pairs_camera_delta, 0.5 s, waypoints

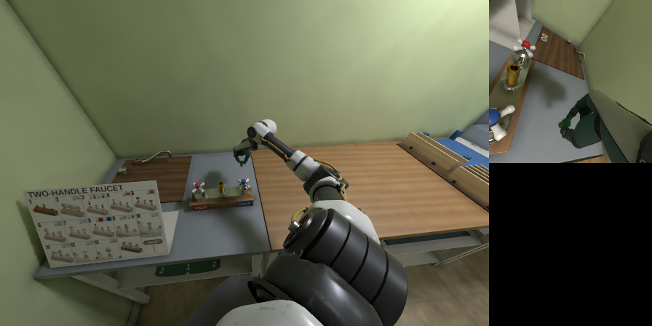R -14 -11 822, 0 74 67, -94 -22 25, 6, tips 18 32 124, 16 61 125, 6 45 62, -10 43 56, -22 42 51. Base. Head -48 42. Camera 689, 0 -74 -67

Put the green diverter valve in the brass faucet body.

position x=-61 y=+36 z=-93 rotation rx=+0.0 ry=-21.1 rz=-19.2 grip=-6 thumb thumb_x=+0 thumb_y=+12 thumb_z=-4 index index_x=+2 index_y=-12 index_z=-4 middle middle_x=+0 middle_y=-1 middle_z=+1 ring ring_x=+0 ring_y=+0 ring_z=+0 little little_x=+1 little_y=-1 little_z=+0 | base forward=+0 left=+0 turn_left=+0.0 | head pan=+0.1 tilt=+0.0
